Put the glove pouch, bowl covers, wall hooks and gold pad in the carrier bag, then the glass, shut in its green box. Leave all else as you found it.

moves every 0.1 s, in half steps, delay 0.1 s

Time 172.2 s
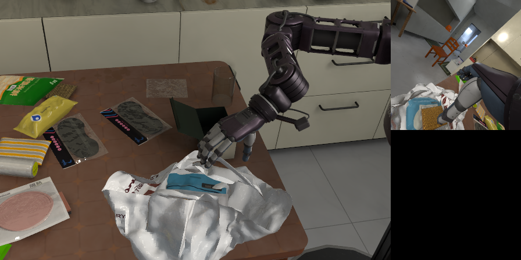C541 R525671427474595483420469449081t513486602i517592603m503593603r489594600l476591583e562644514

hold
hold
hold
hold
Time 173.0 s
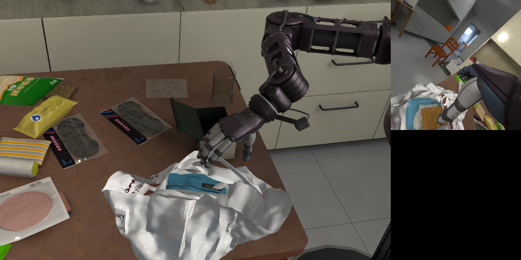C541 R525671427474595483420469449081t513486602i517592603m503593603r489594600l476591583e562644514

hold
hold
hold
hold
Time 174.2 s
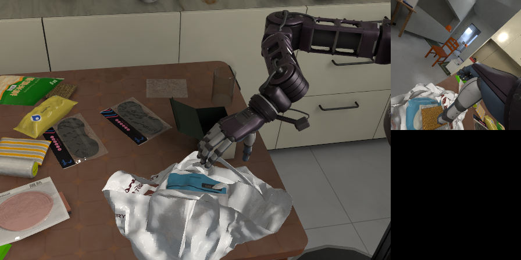C541 R525671427474595483420469449081t513486602i517592603m503593603r489594600l476591583e562644514

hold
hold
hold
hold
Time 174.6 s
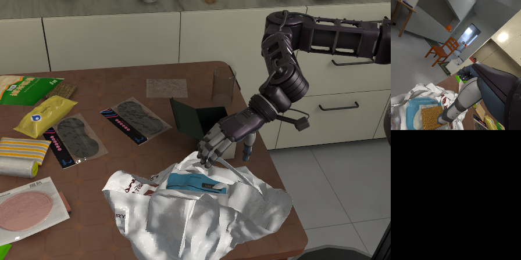C541 R525671427474595483420469449081t513486602i517592603m503593603r489594600l476591583e562644514

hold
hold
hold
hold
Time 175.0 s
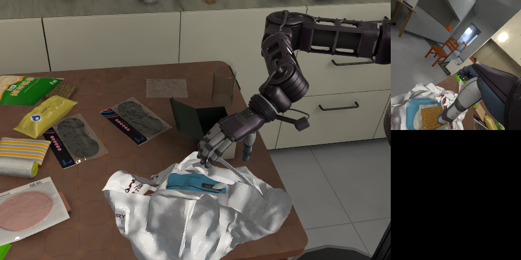C541 R525671427474595483420469449081t513486602i517592603m503593603r489594600l476591583e562644514

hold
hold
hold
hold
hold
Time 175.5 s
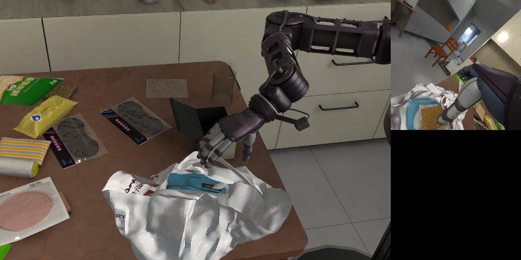C541 R525671427474595483420469449081t513486602i517592603m503593603r489594600l476591583e562644514

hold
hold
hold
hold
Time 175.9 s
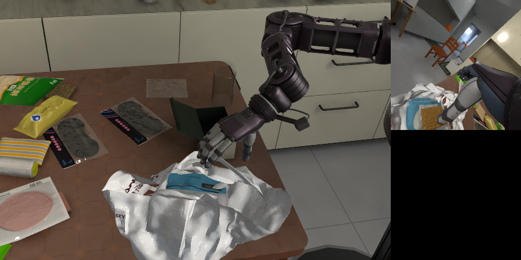C541 R525671427474595483420469449081t513486602i517592603m503593603r489594600l476591583e562644514

R503500513496502499500t500497498i500504497m500504498r500504498l500504497
R502500533492504498500t500496498i500505497
R501502568484508496500t500496498
R502504598479512495500
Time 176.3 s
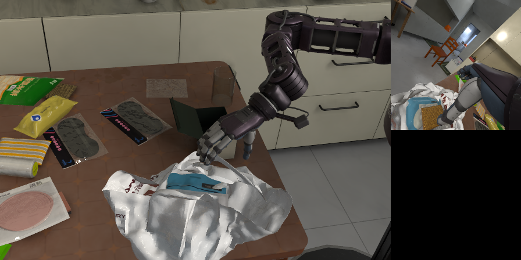C541 R525671431474595481418468452081t513483600i517596600m503597601r489597598l476595581e564646521

R503506625471518491500t500499499e557532624
R503506641468520490500e578530633
R502506647466520489500e596528634
R502506645465518491500e609520623
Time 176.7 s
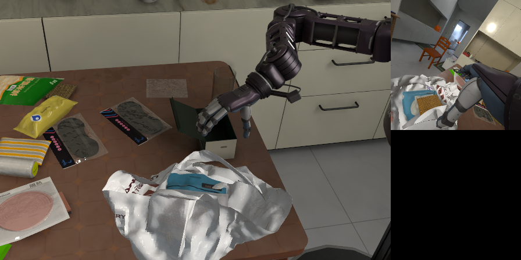C541 R525673456476591465412465469081t513482599i517597600m503597601r489597598l476595580e578652546

R502506645466520489500e616508610
R504508646468520490500e620498595
R509510645468520490500e624490581
R513514644467518492500e623480566
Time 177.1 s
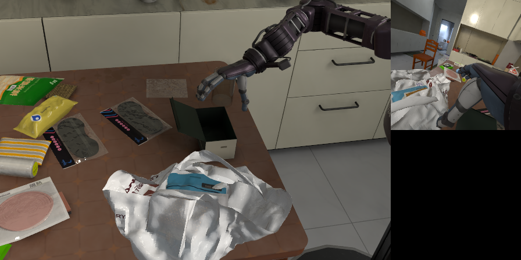C541 R526674484476582448407466489081t513482599i517597600m503597601r489597598l476595580e602653565

R522518642467518492500
R525520636469518490500
R526520618473516491500
R521516596479512495500
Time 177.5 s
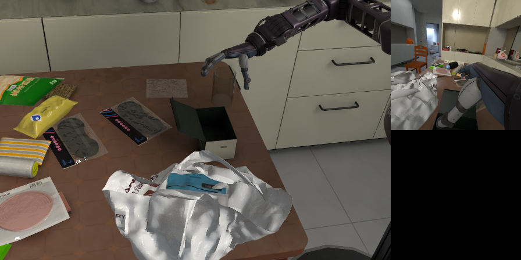C541 R530677512474570434404472508081t513482599i517597600m503597601r489597598l476595580e623647573

R518516583481512495500
R517516581481512493500
R518516583481512493500
R521514582481510495500
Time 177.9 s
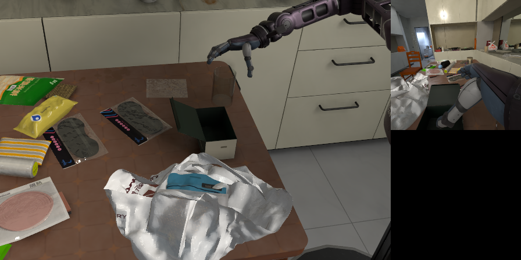C541 R534680529470562427405477519081t513482599i517597600m503597601r489597598l476595580e633645575

R519510573483508496500
R513506553486506497500
R506504534490504498500e510504501
R506506526494504499500e511512499
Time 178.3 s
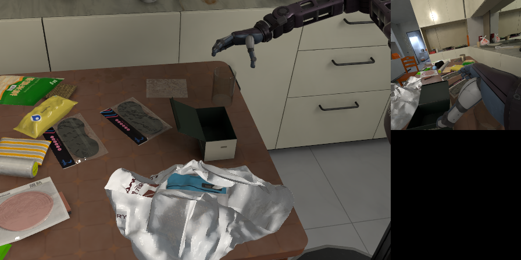C541 R537682542468555423405482527081t513482599i517597600m503597601r489597598l476595580e637644575

R506508526494504499500
R507506529494504499500
R507506531492504498500
R507504529492504498500
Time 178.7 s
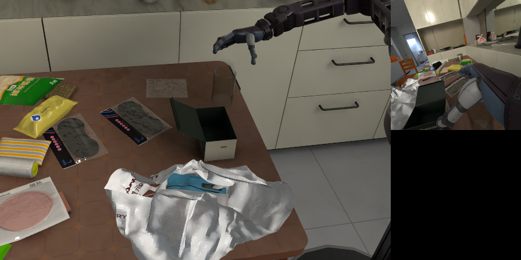C541 R538683548467552421406484530081t513482599i517597600m503597601r489597598l476595580e639647575

R508504527492504498500
R509508531492506498500
R512524557488508497500e512548493
R517544581481512495500e512580485
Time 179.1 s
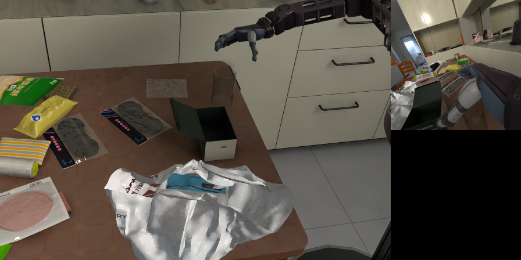C541 R540684555465548420407488534081t513482599i517597600m503597601r489597598l476595580e641652574

R516566583479512495500e502600476
R513580569481510495500e489604468
R508582551485508494500e478598464
R505574538489508495500e472580464
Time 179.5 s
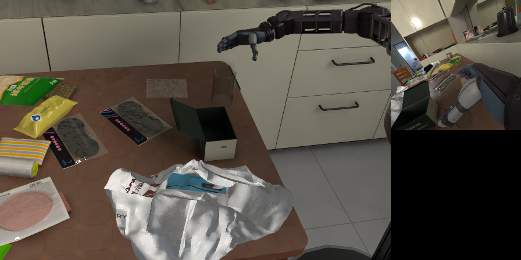C541 R543697570460538417409496541081t513482599i517597600m503597601r489597598l476595580e640671569

R502556525493506496500e474554471
R502538515494504499500e480534481
R500516506498502500500e488516491
hold
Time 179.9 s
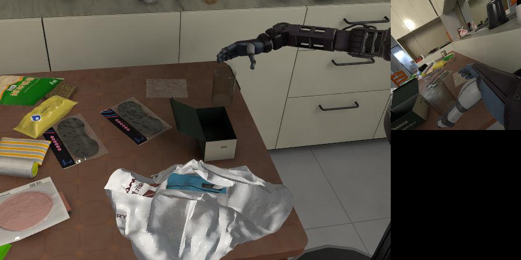C541 R543707575458534416411500545081t513482599i517597600m503597601r489597598l476595580e635679565

R500498498
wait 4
R499498496
hold
hold
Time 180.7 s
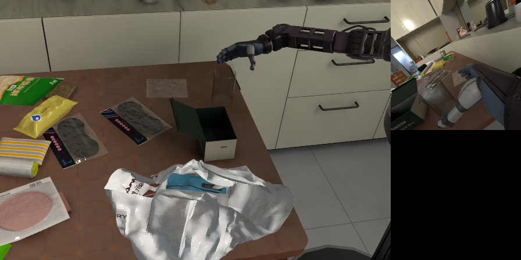C541 R543707575458534416411500545081t513482599i517597600m503597601r489597598l476595580e636679564

hold
R500502494t500505503i500494504m500494503r500495503l500496503
R497506489
R493512480r500495503l500495504
R488516474t500503501i500497501m500501500
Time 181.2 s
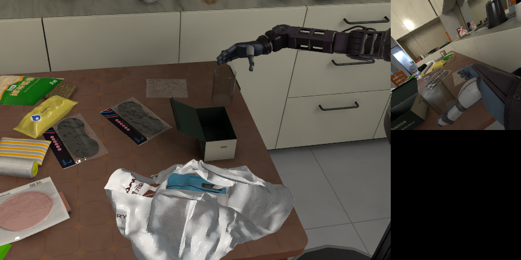C541 R543708574458534416411500545081t513485601i517592603m503592604r489593600l476592583e636680564

R484522467t500505501i500497501m500499500
R483524463t500501501i500501500
R483526461m500499501
R483526461
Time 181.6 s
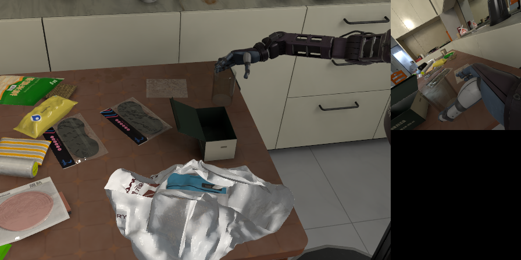C541 R540713568458534416411500545081t513488603i517588605m503591604r489592601l477589585e634684561

R484524465
R485520469
R489514477
R494510484
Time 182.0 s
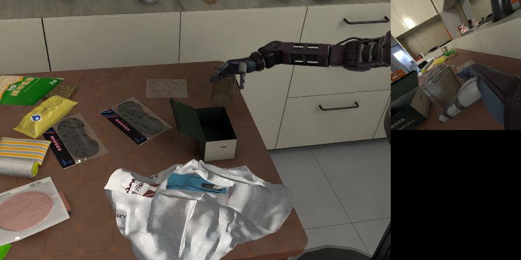C541 R536717562458534416411500545081t513488603i517589604m503592605r489592602l477589585e633687559

hold
R499500496
hold
hold
hold
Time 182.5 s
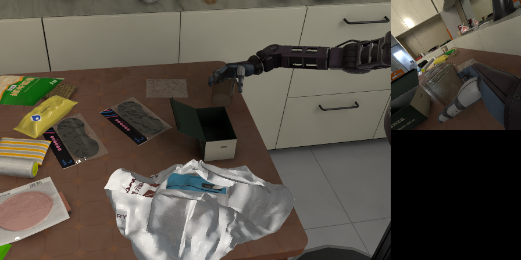C541 R536718560458534416411500545081t513488603i517589604m503592605r489592602l477589585e633688559

Rt500506502i500495502m500494501r500495501l500496503
hold
Ri500495501m500495500r500495500
Rt500505501m500496500r500495500
Rt500505500i501501499m500496500r500495500
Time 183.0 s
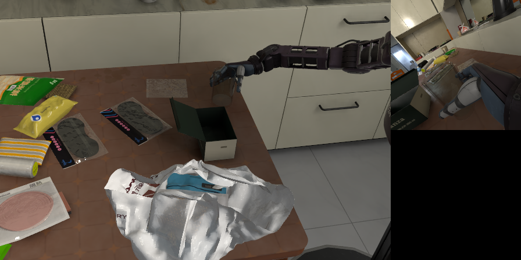C541 R536718560458534416411500545076t513494605i517582606m503585605r489585602l477585587e633687559

Ri501506499m500495500r500495500l500504498
Rt500503500m500495500r500495500
Rt500504500m500495500r500495500
Rt500504500m500495500r500495500
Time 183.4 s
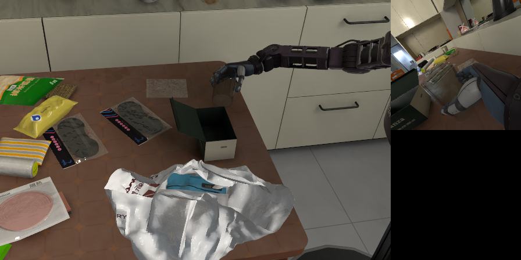C541 R536718560458534416411500545071t513500605i518587605m503579605r489578602l476589585e633687559

Rt500504500m500495500r500495500
Rt500504500i500495501m500499500r500499500l500499500
Rt500517501i499489503m500496500r500501500l500499501
Rt501528498i499484503m500493500r500499500
Rt501530497i499485502m500490499r500496500l500501499
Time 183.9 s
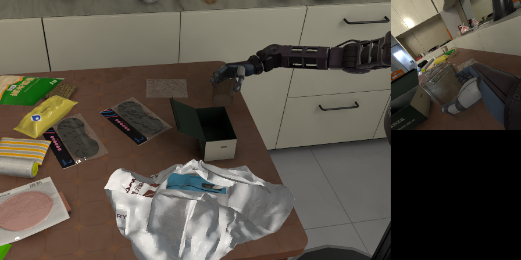C541 R536718560458534416411500545064t513504605i518581607m503579605r489577602l476588586e633688559

Rm500488499r500494500l500499500
Ri500486501l500501500
Rl500502499
Ri500487501
hold
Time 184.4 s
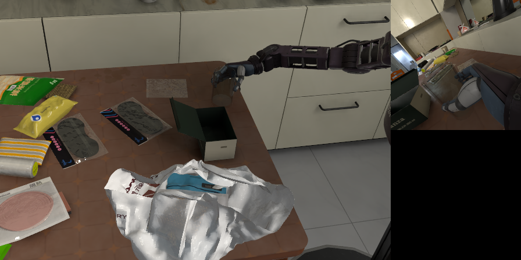C541 R536718560458534416411500545062t513504605i518580607m503578605r489576602l477590585e633688559

hold
R500490498
R500480498
R500458500
R500442500
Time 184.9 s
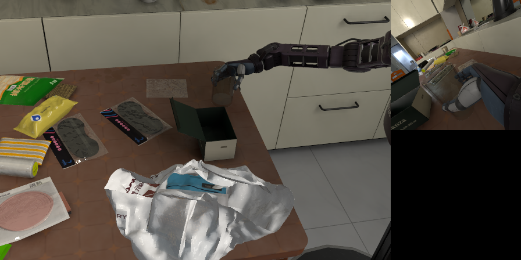C541 R536715560458534416411500545062t513504605i517580607m503578605r489576602l477590584e634686560

R499428496504498499500e514452533
R497426487511496499500e513442536
R494436474521492497500
R491448461530488495500
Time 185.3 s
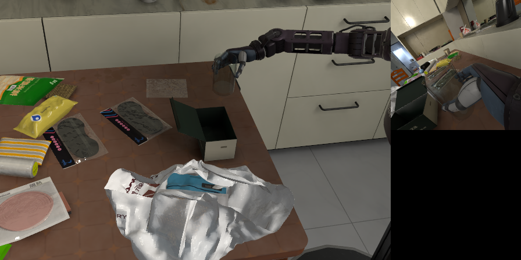C541 R535702558461541418409498542062t513504605i517580607m503578605r489576602l477590584e637675567

R490462450538486495500
R488468443545484495500
R489472439547482493500
R489472437549482494500
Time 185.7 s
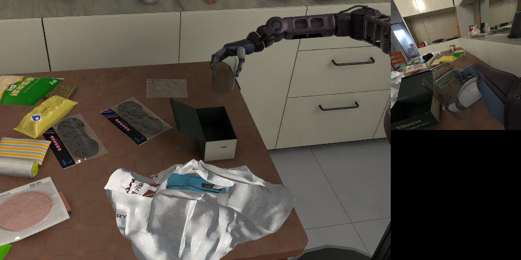C541 R533697548471565429405491531062t513504605i517580607m503578605r489576602l477590584e634662572

R491472438549482494500
R489474437547482495500
R489474437549482494500
R487476437549484494500
